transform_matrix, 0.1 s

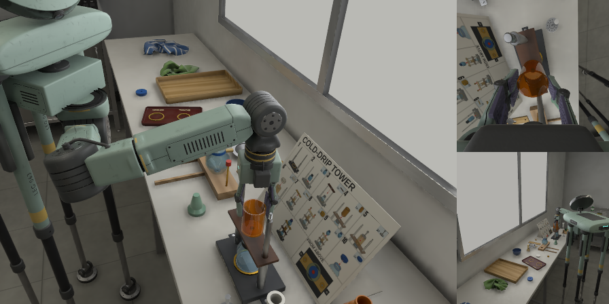R 738 -48 213, 0 0 -100, -87 -49 0, 53. Base. Camera 903 -628 785, -31 76 -57, 92 40 4
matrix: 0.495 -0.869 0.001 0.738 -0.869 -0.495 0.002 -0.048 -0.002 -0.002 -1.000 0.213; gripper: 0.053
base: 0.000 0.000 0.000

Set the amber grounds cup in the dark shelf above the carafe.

matrix: 0.494 -0.869 0.000 0.738 -0.869 -0.494 0.003 -0.048 -0.002 -0.002 -1.000 0.208; gripper: 0.047
